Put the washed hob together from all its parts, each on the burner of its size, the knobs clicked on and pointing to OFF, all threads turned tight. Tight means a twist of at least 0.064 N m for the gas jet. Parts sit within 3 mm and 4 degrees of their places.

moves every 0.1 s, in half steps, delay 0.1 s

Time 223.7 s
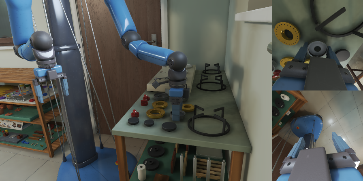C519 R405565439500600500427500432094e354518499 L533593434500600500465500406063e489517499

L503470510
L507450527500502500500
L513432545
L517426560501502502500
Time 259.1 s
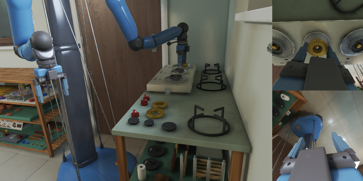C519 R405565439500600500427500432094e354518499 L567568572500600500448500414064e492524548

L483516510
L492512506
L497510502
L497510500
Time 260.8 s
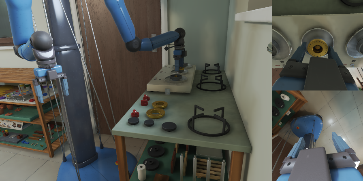C519 R405565439500600500427500432094e354518499 L564576574500600500448500414074e490525548

L497476492
L491472482
L486476468500502500512
L478484449500508500500
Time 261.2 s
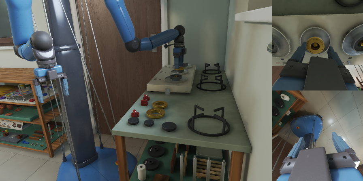C519 R405565439500600500427500432094e354518499 L563570570500600500448500415074e488526546

L471492434500512500500
L465498419500512500500
L461500410500512500500
L459500406500514500500
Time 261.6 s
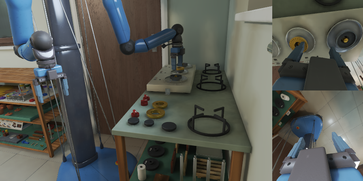C519 R405565439500600500427500432094e353518499 L556569555500600500441500419086e481528542

L459500406498514501500
L459502406498512501500
L460504405498512501500
L460504405498514501500
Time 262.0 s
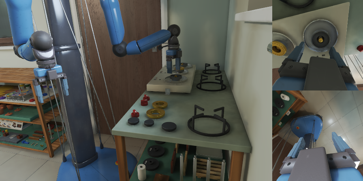C519 R405565439500600500427500432094e353518499 L546570532500600500433500426086e469530537

L460506405499514498500
L460512405499512498500
L460516405498512501500
L461516407498514501500
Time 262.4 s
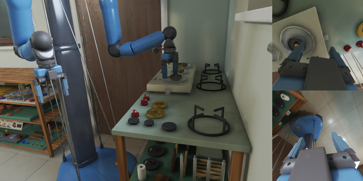C519 R405565439500600500427500432094e353518499 L538571514501600501426501432086e464530537

L461518407498514501500
L461520407498512501500
L460520405498512501500
L460520405497514500500
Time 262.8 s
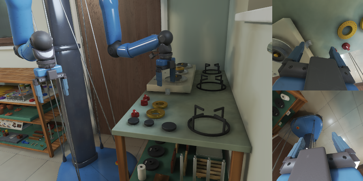C519 R405565439500600500427500432094e353518499 L529576493500600501420500440086e464530537

L461520407497514500500
L466518416498512501500
L471516427498510501500
L479516444498508501500
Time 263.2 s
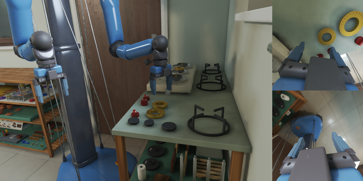C519 R405565439500600500427500432094e353518499 L521580474500600500414500448086e467530533

L486518461500506500500
L491518477
L495516489
L499508496
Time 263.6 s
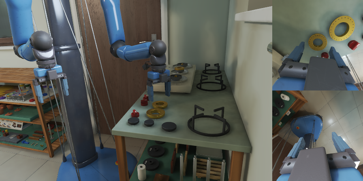C519 R405565439500600500427500432094e353518499 L518584466500600501413500451086e469530529

hold
hold
hold
L500510500
L501520502498500501500
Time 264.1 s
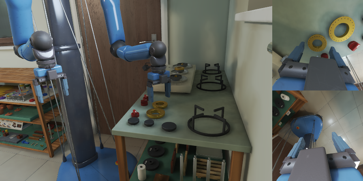C519 R405565439500600500427500432094e354518499 L518584466500600500413500451086e469529529

L501528502
L500534503
L500530500
L500522500
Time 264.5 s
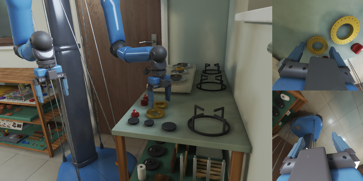C519 R405565439500600500427500432094e354518499 L518590466500600500413499451086e469530529

L500510500
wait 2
L500500500500500500460
L500500500500500500460
L500500500500500500460
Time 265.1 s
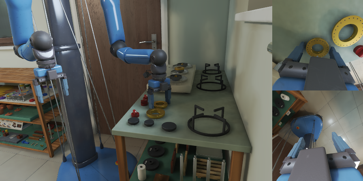C519 R405565439500600500427500432094e354518499 L518594466500600500413499451086e469530529

hold
L500498500500500500460
L500498500500500500490
L500498500500500500490
L500498500499500498490
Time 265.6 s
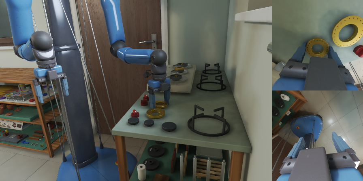C519 R405565439500600500427500432094e354518499 L518594466500600500413499451073e469530529

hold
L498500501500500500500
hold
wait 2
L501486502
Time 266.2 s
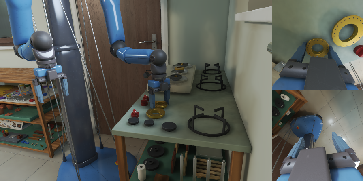C519 R405565439500600500427500432094e354518499 L518594466500600499413500451073e469530530

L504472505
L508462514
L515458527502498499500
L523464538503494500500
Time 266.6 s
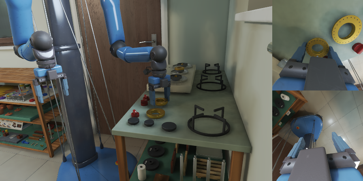C519 R405565439500600500427500432094e354518499 L519589468500600499413500451073e468530530

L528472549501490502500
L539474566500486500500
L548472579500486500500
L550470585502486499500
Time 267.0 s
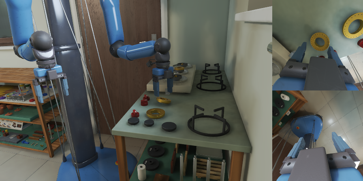C519 R405565439500600500427500432094e354518499 L525581479500600500416500445074e467530533

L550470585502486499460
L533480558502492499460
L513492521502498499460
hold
